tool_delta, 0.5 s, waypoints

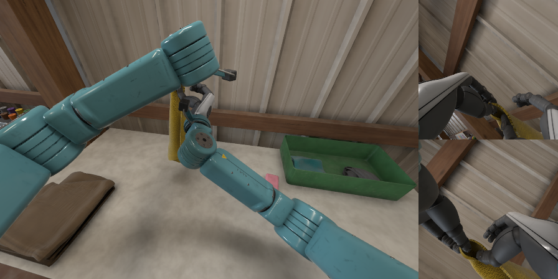R -67 177 473, -63 -21 75, 77 0 64, 30, tips 15 25 124, 21 69 125, 4 70 125. L -88 134 459, -26 77 58, 23 64 -73, 0, tips 14 -38 125, 23 -51 126, 4 -52 126. Base. Head -2 38. Camera 585, 0 62 79, 100 0 0

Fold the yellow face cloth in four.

R500500500500500500501t500500500i500501500m500500500 L500500500t503484495i498509496m500505497
